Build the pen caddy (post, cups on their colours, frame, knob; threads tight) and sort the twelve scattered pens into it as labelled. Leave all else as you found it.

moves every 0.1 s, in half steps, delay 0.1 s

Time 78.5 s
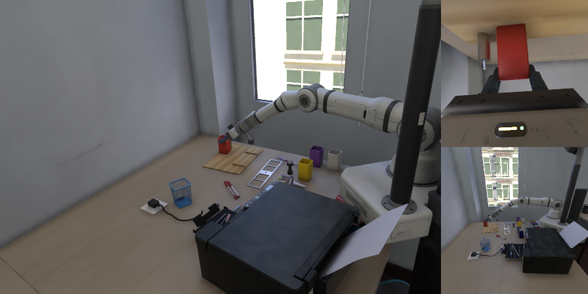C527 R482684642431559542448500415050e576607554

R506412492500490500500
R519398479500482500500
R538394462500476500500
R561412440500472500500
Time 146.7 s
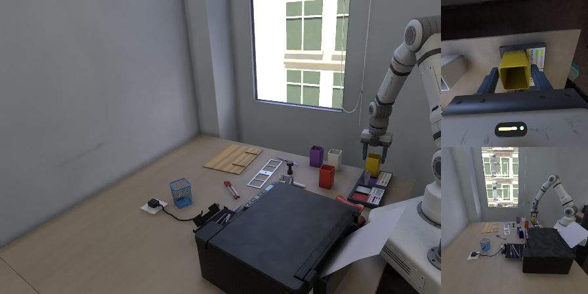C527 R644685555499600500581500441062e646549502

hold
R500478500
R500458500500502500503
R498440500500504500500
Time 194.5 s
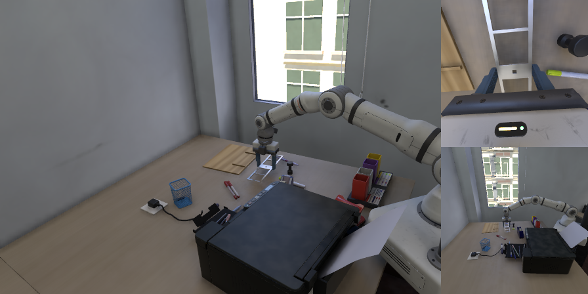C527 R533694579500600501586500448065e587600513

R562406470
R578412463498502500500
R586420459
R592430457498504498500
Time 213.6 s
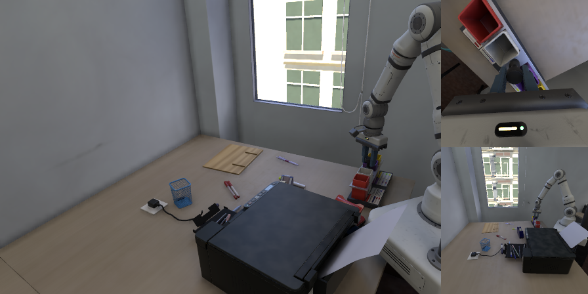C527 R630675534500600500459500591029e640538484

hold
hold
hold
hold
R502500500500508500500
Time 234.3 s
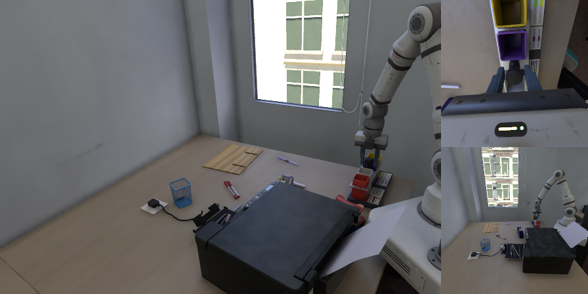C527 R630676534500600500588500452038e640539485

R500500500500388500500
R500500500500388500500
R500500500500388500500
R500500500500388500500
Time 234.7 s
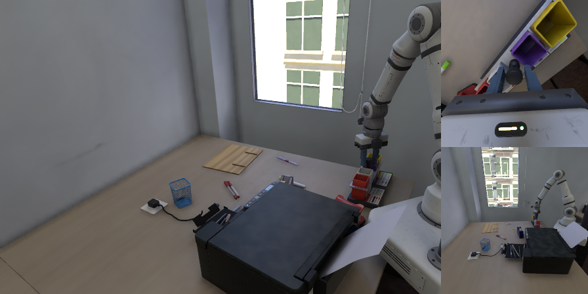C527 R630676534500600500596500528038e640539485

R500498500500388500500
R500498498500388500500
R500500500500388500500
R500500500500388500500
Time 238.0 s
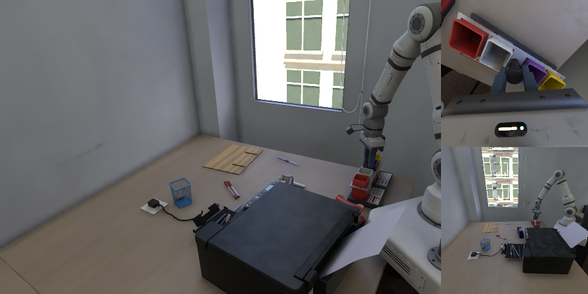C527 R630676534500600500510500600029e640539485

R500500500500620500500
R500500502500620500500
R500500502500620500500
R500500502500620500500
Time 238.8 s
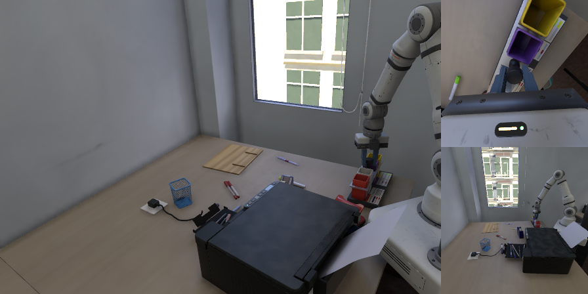C527 R630676533500600500598500480029e639539485

R500500502500620500500
R502500502500620500500
R502500502500620500500
R502500502500620500500
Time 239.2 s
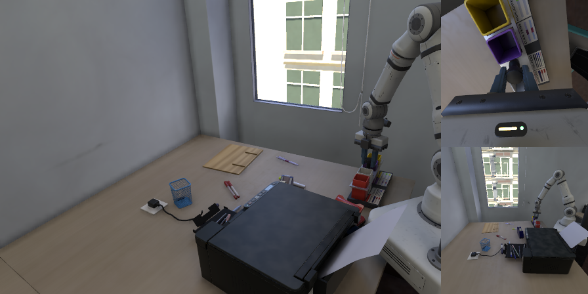C527 R630676534500600499550499414029e639539485

R502500502500620500500
R502500500500620500500
R502500500500620500500
R502500500500620500500
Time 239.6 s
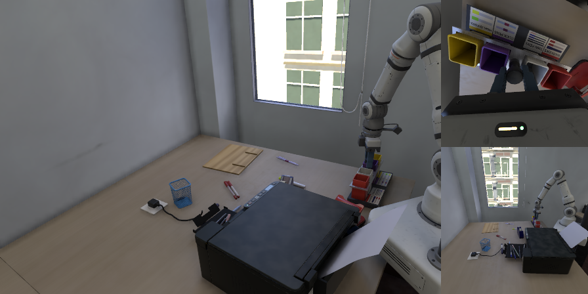C527 R630677534500600499470499405029e640539485

R502500500500620500500
R502500500500596500500
R502500500500552500500
hold
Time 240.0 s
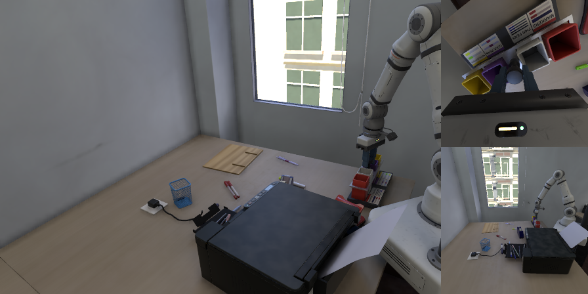C527 R630677534500600500411500454029e640539485

hold
hold
R500500500500498500510
R502500500500498500509
hold
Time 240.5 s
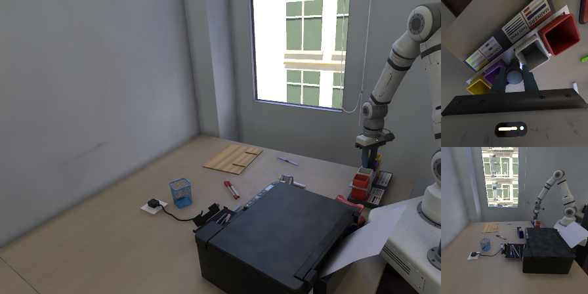C527 R630677534500600500408500461029e640539485

hold
R498500498500476500500
R498500498500434500500
R500500500500400500500
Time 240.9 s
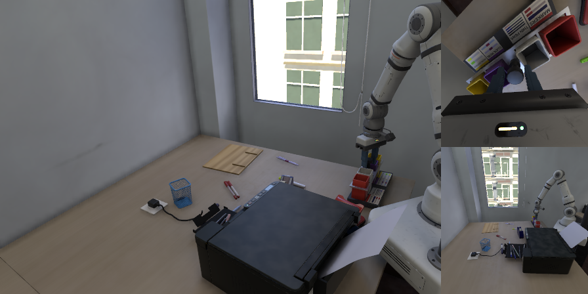C527 R630677534500600500410500456038e640539485

R500500500500388500500
R500500500500386500500
R500500500500386500500
R500500500500386500500
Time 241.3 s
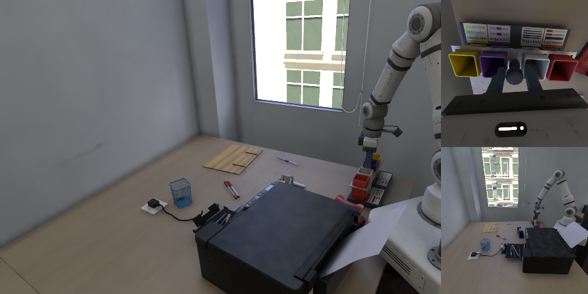C527 R630677534500600500463500407038e639539486

R500500500500386500500
R500498500500386500500
R500498500500388500500
R500500500500388500500
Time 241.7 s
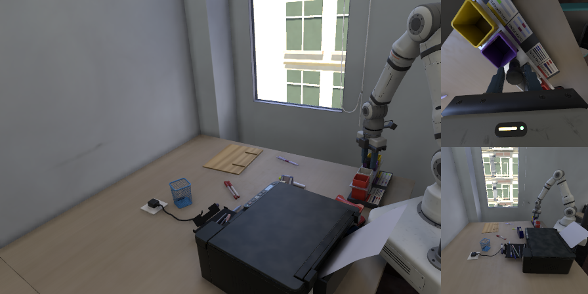C527 R630677534500600500541500409038e639539486

R500500500500386500500
R500500500500386500500
R500500500500386500500
R500500500500386500500
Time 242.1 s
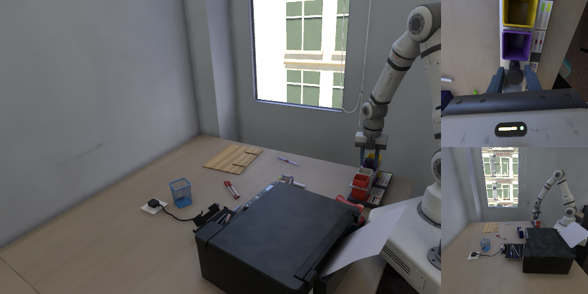C527 R630677534500600500594500465038e639539485

R500500500500386500500
R500498500500386500500
R502500500500386500500
R500500500500386500500
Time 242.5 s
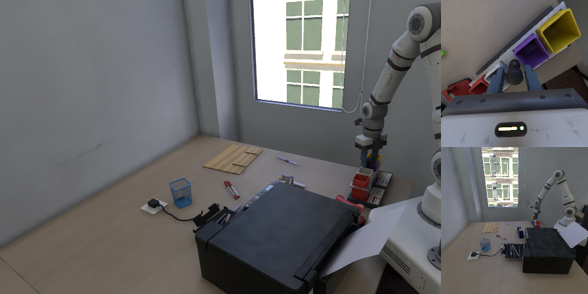C527 R630677534500600500591500542038e639539486

R500500500500386500500
R500498500500386500500
R500500500500386500500
R500500500500410500500
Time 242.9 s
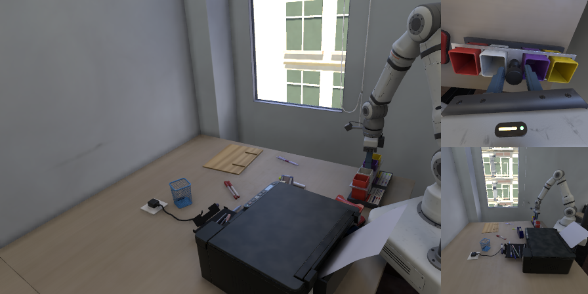C527 R630677534500600499533501594038e640539486

R500500500500452500500
hold
hold
R500500498500502500462
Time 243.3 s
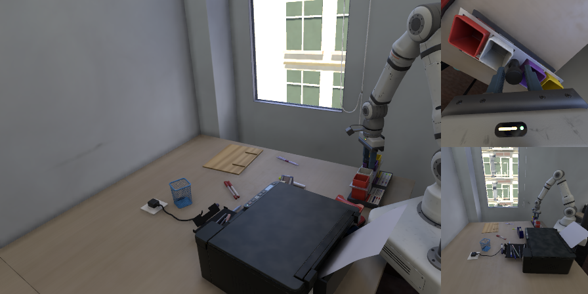C527 R630677534500600499493501600038e640539486

hold
hold
hold
hold
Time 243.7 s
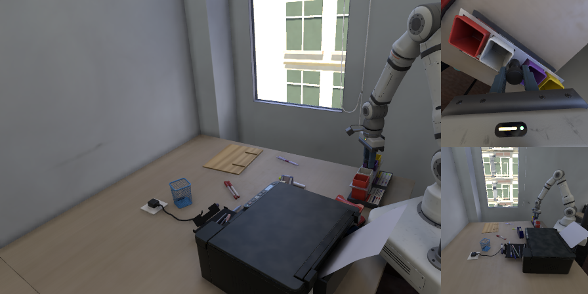C527 R630677534500600499493501600029e640539486

hold
R500500500500524500500
R500500500500568500500
R500500500500604500500
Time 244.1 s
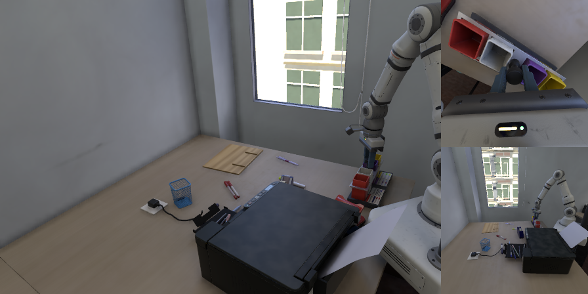C527 R630677534500600499504501600028e640539486

R500500500500616500500
R500500500500618500500
R500500500500618500500
R500500500500618500500
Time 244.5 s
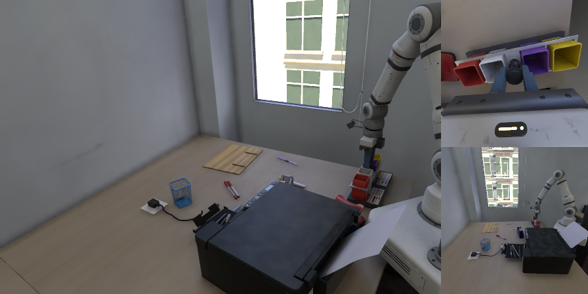C527 R630677534500600500575501566028e640539486

R500500500500618500500
R500500500500618500500
R500500500500618500500
R500500500500618500500
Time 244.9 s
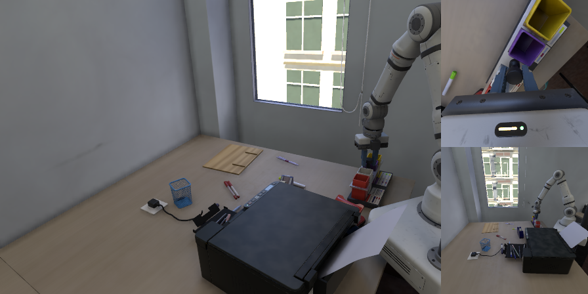C527 R630677534500600500599500490028e640539486

R500500500500618500500
R500500500498618500500
R500500500498618500500
R500500500500610500500
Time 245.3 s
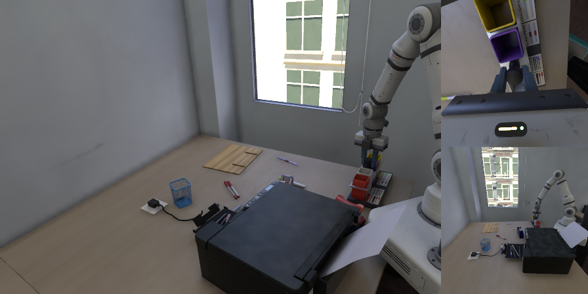C527 R630677534500600500560500420028e639539486

R500500500500594500500
R500500500500582500500
R500500500500578500500
R500500500500578500500
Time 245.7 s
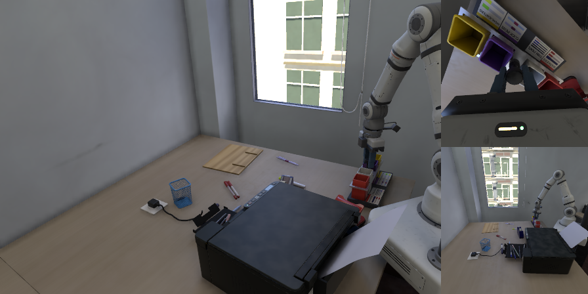C527 R630677534500600500501500400029e639539486

R500500500500578500500
R500500500500562500500
R500500500500534500500
hold
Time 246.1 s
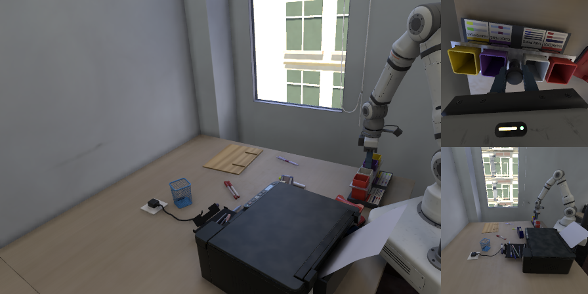C527 R630677534500600500457500410029e639539486

hold
R500500500500502500513
hold
hold
hold
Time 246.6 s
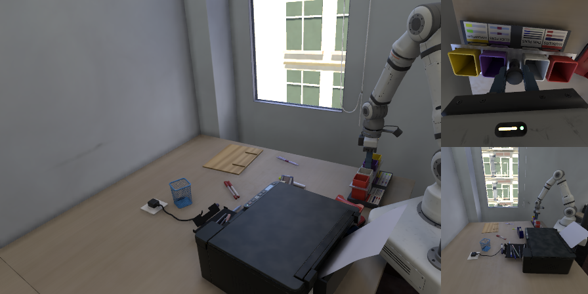C527 R630677534500600500456500410034e639539486

hold
hold
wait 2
R500478500
R500454500500500500492
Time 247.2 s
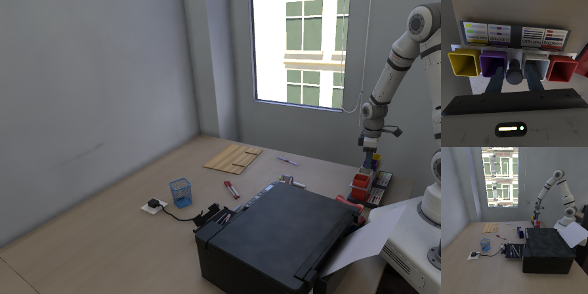C527 R630677534500600500455500411041e639539486

R496434498500496502500
R484434495498488504500
R443458485499468510500
R400490474497448514500
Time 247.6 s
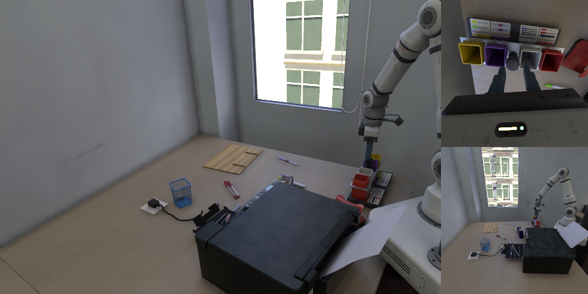C527 R628664533498600499461499408033e641534476

R376522467495430520500
R370542465495418524500
R370552463495412526500
R370556461495412526500
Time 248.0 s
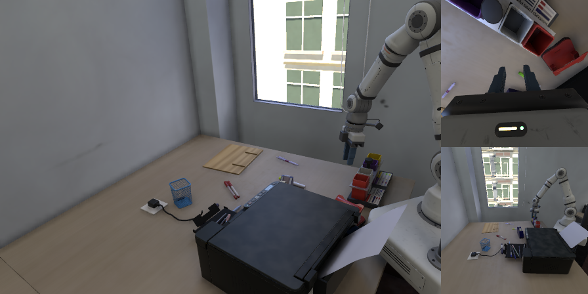C527 R603669527486599493510494401033e634536478

R374562463495416526500
R386570466495422524500
R414578473497438520500
R445580481497458514500
